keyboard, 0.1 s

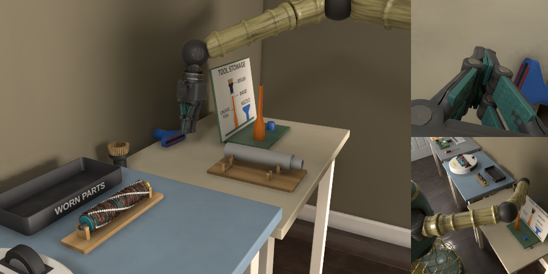R -56 388 1164, -10 99 -13, -79 0 61, 0. Camera 1230, 0 34 94, 100 1 0

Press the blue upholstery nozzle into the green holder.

> a2 w1 q2
